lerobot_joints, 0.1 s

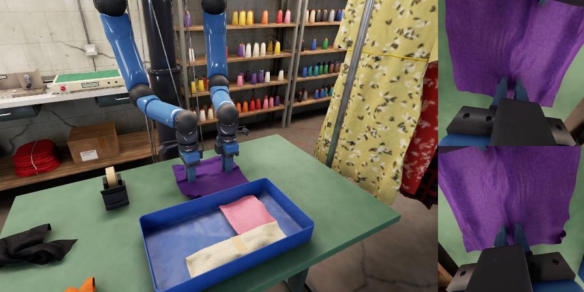R joints -16 18 77 0 -95 -74, 526 -83 13, 0 0 -100, 100 0 0, 19. L joints -19 19 76 0 -94 -71, 527 65 13, 0 0 -100, -100 0 0, 19. Torso joints 716. Base. Camera 1226 -285 548, -79 36 -49, 42 91 -1
{"right_j1.pos": -16.5, "right_j2.pos": 17.8, "right_j3.pos": 77.1, "right_j4.pos": 0.2, "right_j5.pos": -95.0, "right_j6.pos": -73.7, "right_grip.pos": 20, "left_j1.pos": -18.7, "left_j2.pos": 18.8, "left_j3.pos": 75.6, "left_j4.pos": -0.1, "left_j5.pos": -94.4, "left_j6.pos": -71.2, "left_grip.pos": 20, "t1.pos": 716.3, "forward.pos": 0.0, "left.pos": 0.0, "turn_left.pos": 0.0}

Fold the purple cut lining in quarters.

{"right_j1.pos": -16.4, "right_j2.pos": 17.6, "right_j3.pos": 77.1, "right_j4.pos": 0.2, "right_j5.pos": -94.9, "right_j6.pos": -73.8, "right_grip.pos": 15, "left_j1.pos": -18.6, "left_j2.pos": 19.3, "left_j3.pos": 74.7, "left_j4.pos": 0.0, "left_j5.pos": -94.5, "left_j6.pos": -71.3, "left_grip.pos": 15, "t1.pos": 716.1, "forward.pos": 0.1, "left.pos": 0.0, "turn_left.pos": 0.0}
